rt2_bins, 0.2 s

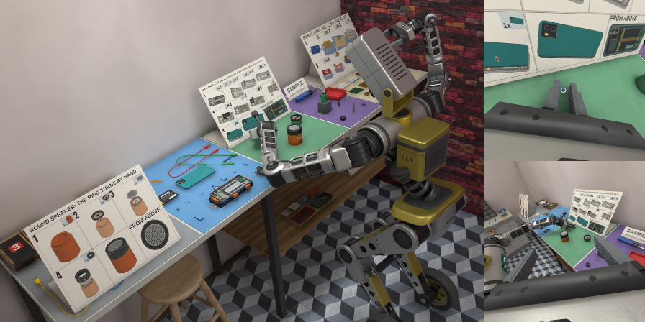R 325 -287 365, 47 82 -34, 87 -50 0, 110. L 654 162 15, 73 -34 -59, -42 -91 0, 18. Base. Camera -895 1369 1125, 69 -49 -53, -64 -76 -13

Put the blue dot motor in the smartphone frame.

0 128 128 128 128 128 128 0 128 128 126 128 128 128 213 128 128 128
